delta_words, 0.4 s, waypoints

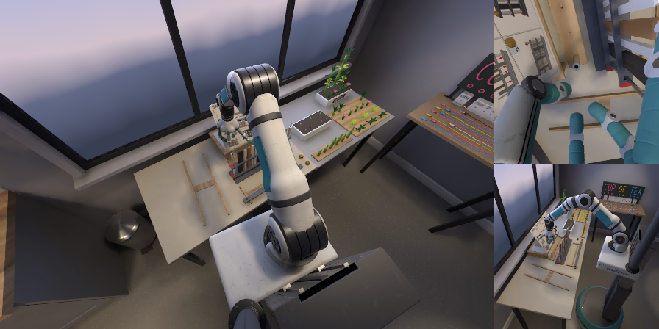R -93 771 684, 0 100 -1, -59 0 -81, 31, tips 0 -23 147, 113 -37 129, 14 19 147, -13 19 147, -113 -37 129. Base. Camera 1015, 0 83 55, 100 0 0

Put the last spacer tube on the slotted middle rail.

R right 1 down 120 away 1 ccw 25 close 1t500500500i500500500m500500500r500500500l500500500 B500500500
